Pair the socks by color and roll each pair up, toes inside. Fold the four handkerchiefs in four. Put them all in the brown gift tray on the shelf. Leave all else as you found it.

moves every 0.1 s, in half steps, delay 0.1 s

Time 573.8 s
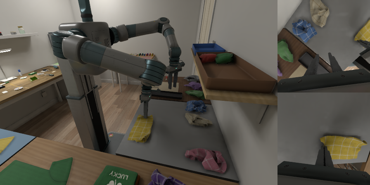C527 R505652441492596475471474408002e510546384 L561614481500600500416500446041e550504555

hold
R498498498500500500510
R498500500502500500505
R500500502506500498510
R500500506510500497500
R501500510516500495520
R501500512518500495500
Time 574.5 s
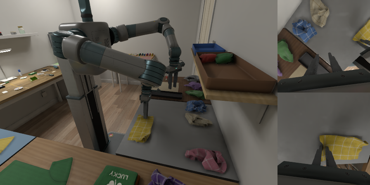C527 R505652442493597479471478407026e509546381 L561614481500600500416500446041e550504555

R503500514520500493509
R503494512518500495500 L496498498500502500500
R501488510518500495500e488494467 L496500498500504500497
R501478508516500495500e490486467 L492502497500506500500
R498468504514500495500e492478467 L489502493500508498500
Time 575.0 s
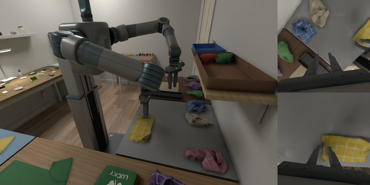C527 R506651445497600491471490405036e507547375 L561614481500600500416500446041e550504555

R498462498512496497500 L485506489500510498500
R497462490510492497500 L481508485498512500495
R492470478506482498500 L474514478496516500500
R489480465504474500497 L468518472494518500497
R487486455502466500500 L464524467492520501500
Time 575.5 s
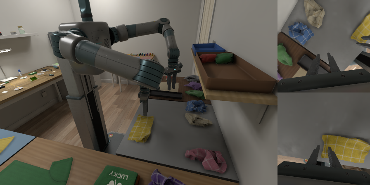C527 R505644443500600500477500403036e505540366 L557616478500600498411499455030e551506552

R486490451500462500500 L459526465490520501497
R484490449500458500500e488464467 L459526463490522501500
R484490449500458500496e488460467 L459526465490522501500
R484490449500460500500 L459526463488522501500
R486490449500460500500 L461526465488522503495
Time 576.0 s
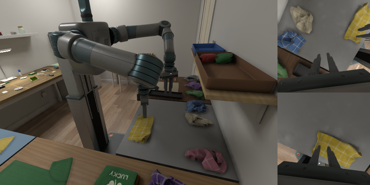C527 R503642432500600500507500400029e501533357 L549622470499600492405496470027e552512549

R486490449500460500500e473482458 L459526463488520503500e507526479
R486490449498458500500e467494452 L461524465490520501500
R484494451498460500500e467496454 L459524463490520501500
R485496453500460500497e465496454 L459524463490522499497
R485498455500460500500e461504453 L461524463490520499500
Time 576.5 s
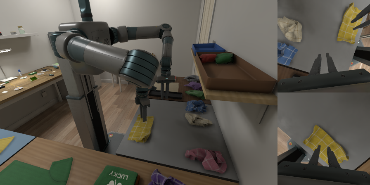C527 R500640422500600500535500406029e496530349 L541628463496599485401493485022e553516545

R485498455500460500500e457510453 L459524461488520499500
R485500455500458500500e461502459 L461524461488520497500
R485500457500460500500e461500461 L461522461488520497497
R485500457500460500500e457506461 L461522461488520497500
R485500457498460500503e453512457 L461522461490520497500
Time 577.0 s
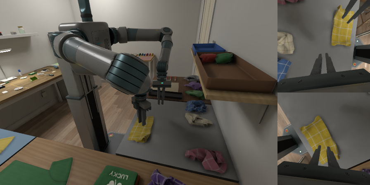C527 R497640411500600500565500424026e485531337 L532634453494597477400494503016e554524538

R485500457500458500500e457502463 L461524463490520499500
R485498457500458500500e457500465 L461522461490520499500
R485500457500460500500e456504467 L461524463488518499500
R487500459500460500500e451508465 L463522463488518497497
R487500459500460500500e458500471 L463522463488518497500
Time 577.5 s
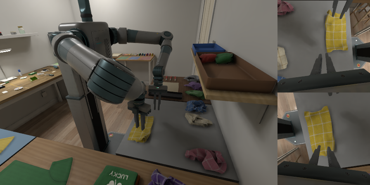C527 R494640401500600500585500447029e475532328 L524639444491595470402497518015e553532533

R487500461500462500500e464492475 L465520464490518497500
R488500469498470500500e472492478 L470516472492514499500
R492498478498478500500e479500485 L479510481494510498500
L487506491496506498500
R498498496
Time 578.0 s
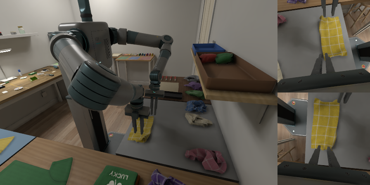C527 R492641394500600500595500470029e468531324 L518643438489593465404500529013e553537528

R498498500500500500500
hold
hold
hold
hold
R498498504
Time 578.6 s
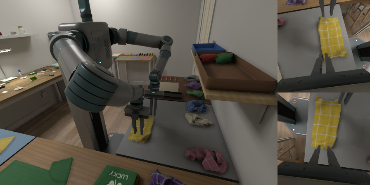C527 R492641393500600500595500470029e468531324 L517644437489593465405500530013e553537528

L498498504
hold
R500498504
hold
hold
hold
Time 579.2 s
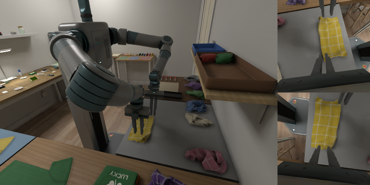C527 R492640394500600500595500470029e468532324 L517644438489593465405500530013e553537528

R494500500500494500500 L498498500500500500503
R490502501500488500503 L498500500500500500497
R482504501500478498500e488512495 L498502498
R476506502500472498500e479522491 L498504498
R472506502500464498500e479520491 L496504496
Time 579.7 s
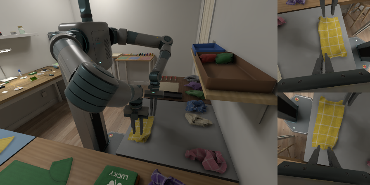C527 R490641394500600500598500481032e466533323 L517644437489593465405500530009e552537528

R470508502500462500500 L496504496
R470508502500460500500e488510495 L496504496
R470508502500462500500e477520492 L498504496498500502503
R470508502500460498500 L498504496498500502503
R470508502500460498503 L498504496500500500496
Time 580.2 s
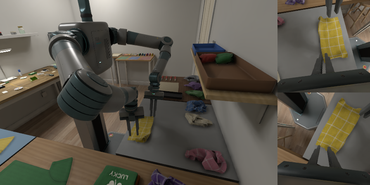C527 R483643394501600501599499511032e462537321 L517645436488593464405500530012e552538527

R470508500500460498500e483510493 L496506496500500500500
R470508500500462500500e477516492 L496506496500500500495
R470510502500464498500e475520492 L496506498
R474510502500466498500e475522494 L496506498
R480516501500472498500e480524497 L498510498
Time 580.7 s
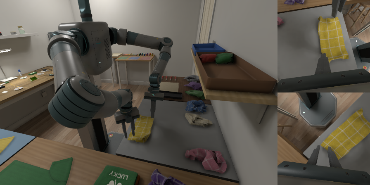C527 R477646394502600501592498539035e457541320 L516647435488593464405499530000e552540526

R486522501500482500500e484524499 L498514496
R492528503e492526505 L498516496
R498530502 L496516496
R500524504 L498514498
R500516502 L498510500
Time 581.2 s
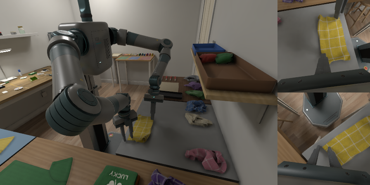C527 R476652394502600501588498547035e455546320 L516651434488593464405499530000e551543524

R498508502
hold
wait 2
L498500500
R500500502 L498502500
R500502502 L498504500
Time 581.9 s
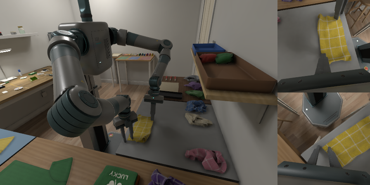C527 R476653394502600501589498546035e455547320 L516652433488593464405499530000e551544524

R498504502 L498504500
R498504502 L498504500
L498504500
L498504500
hold
L498504500
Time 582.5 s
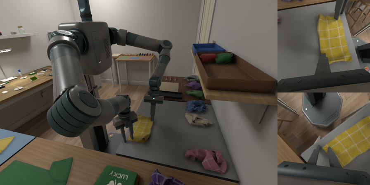C527 R476653394502600501589497546034e454547320 L516652433488593464405500530000e551544524

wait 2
R500502502500498500493
R502502504
R504502506500498500491
R504502506
R504502506500500500492
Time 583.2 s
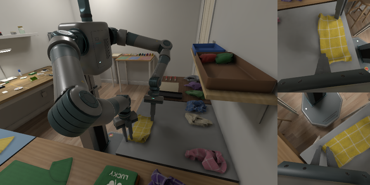C527 R477653394503600501588497547021e455547321 L516652433488593464405500530000e551544524

R506502506502500498500
R506502506502500498497
R506502506502500498500
R506502504502500498497
R504502504502500498500
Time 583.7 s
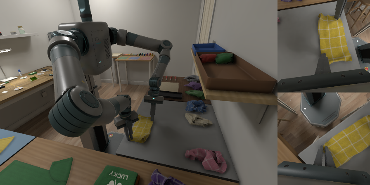C527 R478653395505600502588495547003e455547321 L516652433488593464405500530000e551544523

R502504504502500498506
hold
hold
hold
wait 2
R500502502500500500495
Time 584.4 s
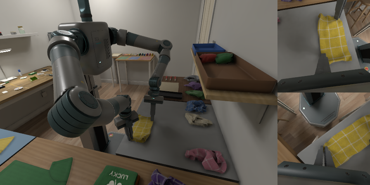C527 R479653395506600503588494547007e455548321 L516652433488593464405500530000e551544523

R502502504
R502504504
hold
hold
R500502502
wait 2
R500496502
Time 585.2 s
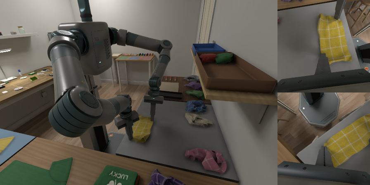C527 R479653395506600503588494547002e455548321 L516652433488593464405500530000e551544523

R502490502500502500500
R506476502498504502500
R510462499496506506500
R512454499496506506500
R512452499496506506500
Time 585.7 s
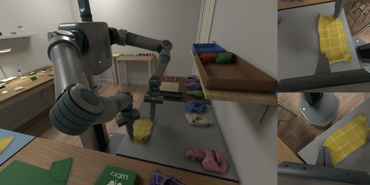C527 R481648395503600502590496544002e457544321 L516652433488593464405500530000e551544524

R516454499498508506500
R520456497498510504500
R526458494498512502500
R528462494498514500500e514468499
R532462494500514500500
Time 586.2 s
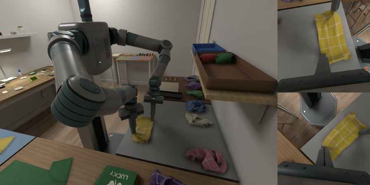C527 R485639394501600500592499538002e459539320 L516652433488593464405499530000e551544523

R534464494500514500500
R535468491500514500500
R539474489500514500500
R541478489500512500500
R539480489500512500500
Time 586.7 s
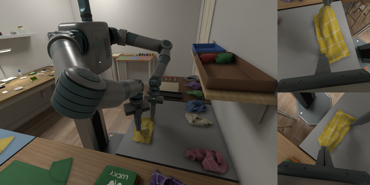C527 R494632392500600501596499527002e461533320 L516652433488593464405500530000e551544523

R531484492500510500500
R522488494
R512494497
hold
hold
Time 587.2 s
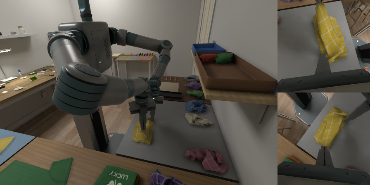C527 R499630390500600501597500523002e462531320 L516652433488593464405500530000e551544523

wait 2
R494502502
R488506503498496500500
R478514504498488500500
R468518504498482500500
R464524505500480500500
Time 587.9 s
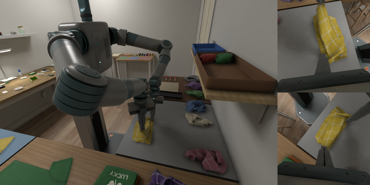C527 R497632390500600500596500527002e462532320 L516652433488593464405500530000e551544523

R464526505500478500500
R466530504500478500500
R470534504500478500500e502514506
R476536504500478500500e504514506
R480538503500478500500
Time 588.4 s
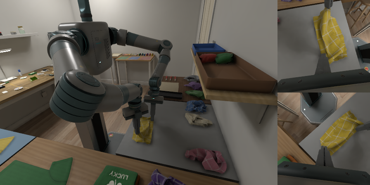C527 R489639391500600500590500544002e460536320 L516652433488593464405500530000e551544524

R482540503500478500500
R484542503500480500500
R488542503500482500500
R490540503500486500500
R494532502500490500500
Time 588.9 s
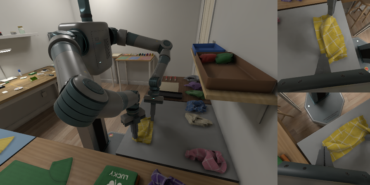C527 R486648391500600500583500556002e460540321 L516652433488593464405500530000e551544524

R496522502500494500500
hold
hold
R500500502
hold
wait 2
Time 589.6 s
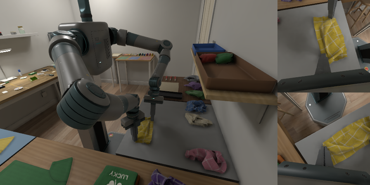C527 R486652392500600500581500559002e461543322 L516652433488593464405500530000e551544524

hold
R496498500500498500510
R494500496498498500517
R490500495
R487500493500500500512
R485500491
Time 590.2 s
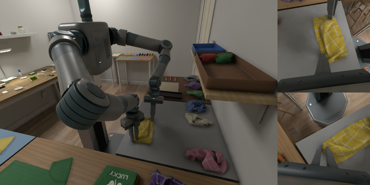C527 R485652391500600500580500560031e460543322 L516652433488593464405499530000e551544524

R485498491500498500504
R487490493
R492478497
R494466498
R496460500e497474492
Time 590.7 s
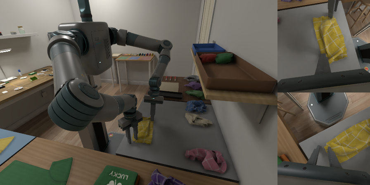C527 R483649389500600500580500561035e457541320 L516652433488593464405500530000e551544524

R498464500e500476494
R498472502e502480496
R498484502e504486498
Re502496500
hold
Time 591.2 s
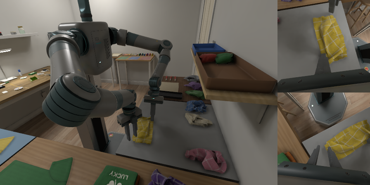C527 R482644389500600500580500560035e456537319 L516652433488593464405500530000e551544523

hold
hold
R502494500502504500503 L498500504
R504488500504510502504 L500494504502500498510
R510480495510518505500 L501484508506502496507
R512472495515526509506 L501472510508504495500
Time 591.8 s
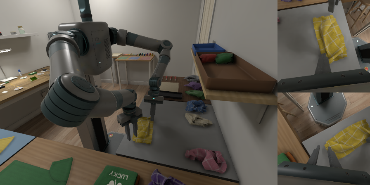C527 R483643389499600501582500558035e455536318 L516652433489593465405500530008e551543523

R518466493519530509500 L497466512510506493505
R520462495523532510500 L493468515510510493507
R522462496527532510500 L487474519510514493500
R524464498529530508504 L481480521509518491504
R526464500530528506500e461480485 L476486524509522491500e502466468
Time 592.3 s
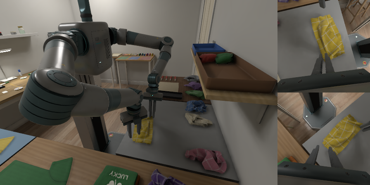C527 R487636387494598519593499537045e445530313 L515646436491596472407502537015e552536519

R526466500530528506500 L474488524511524491503e501468464
R526466500532528506500 L476488524511524491500e499472464
R528466500533528508505 L474490524509524491504e500474468
R528464500532528506500 L474490524509522491500
R528466502532528506500 L472490522510524493503
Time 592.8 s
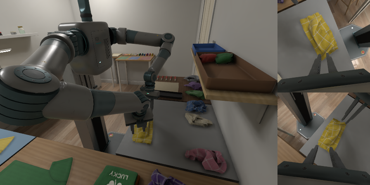C527 R492629386495591541598498518050e438528311 L510643440494598480414505551022e552531514

R528466502532526504500 L473492520510524493500
R528468502534524504503 L473494518510524493503e494498470
R532470502536522499500 L475500514510526493500
R534472504538520497500 L473502510508526493500
R536472503540518495500 L474504508508526493500
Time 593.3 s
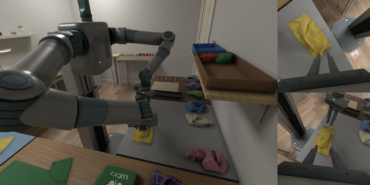C527 R499622386502578563600499498053e431530309 L505642444496599488426505567028e552528507

R536470501540518493503 L474504506508526493505e492508469
R534470504540518493500 L474504506508528495500
R534470504538520493500 L474506508508526495500
R534472506538520495500 L474506508506526496500
R536472503538518493504 L476506508506524496503
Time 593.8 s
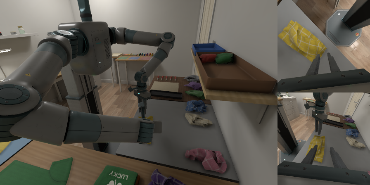C527 R508616386516553583598498482056e425539310 L499644445499600495443504582033e549529497

R534474504538516493500 L480506505506520496500
R530476504535514491500 L488506505504514496500e493516486
R522482504528510494500 L492506503e498526504
R516488505520508495500e507524508 Le501530516
L498502504
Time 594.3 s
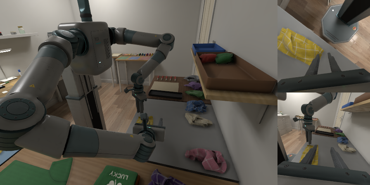C527 R515611387527531591596500472060e425546312 L495645446501600498453502588036e548531494

R502496504
hold
hold
L494506502
L490512505
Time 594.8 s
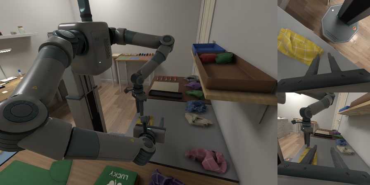C527 R516611387529526592595500470060e425547312 L495646446501600498453502588036e548534496

L486522507
L486526507500500500497
L490526505
L494524502
L496518502
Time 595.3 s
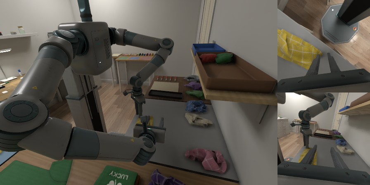C527 R516611387529526592595500470060e425547312 L493651446501600498453502588033e547539495

L498512502e499520510
L500506502e499520512
hold
hold
hold
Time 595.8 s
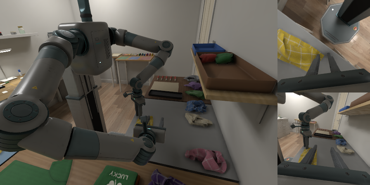C527 R516611387529526592595500470060e425547312 L493653446501600498453502588033e546543497

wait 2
L498502502
L498504502
L498504502
L498506502
hold
L498504502
hold
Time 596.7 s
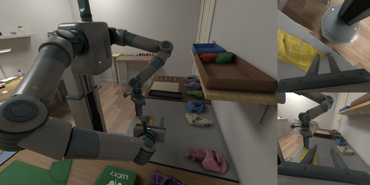C527 R516611387529526592595500470060e425547312 L493653446501600498453503588033e546543497

hold
L500504502500502500495
L502504500
L502504500500502500494
L502502498
L502504498500500500495
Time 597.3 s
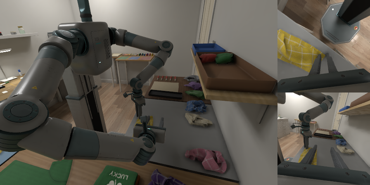C527 R516611387529526592595500470060e425547312 L493653446501600497454503589022e546543497

L504502496498500500500
L504504496498500498493
L504502494496500498500
L502502496496500498497
L502504496496498498500
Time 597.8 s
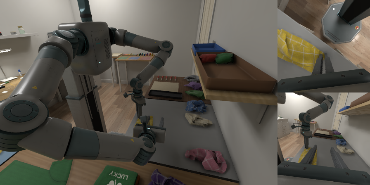C527 R516611387529526592595500470060e425547312 L494653444502600496454505589005e546543497

L502504496496500498495
L504502496498500498500
L502502496
hold
L500504500
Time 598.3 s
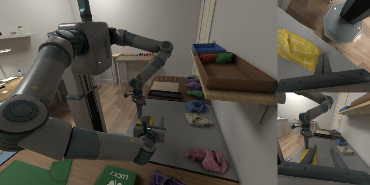C527 R516611387529526592595500470060e425547312 L495653443503600494454507589001e546543497

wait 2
L500498502
L500492500502498502500
L502478496502496502500
L504462494504496502500
L505448492504494504500
L509438489506492504500
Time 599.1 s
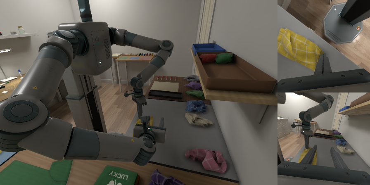C527 R516611387529526592595500470060e425547312 L496649442502600496452505588001e547539496

L513432489506488504500
L517430489506486504500e510440499
L521428490502482502500e508442503
L527428490502480502500e509444509
L527430492500478500500e509448515
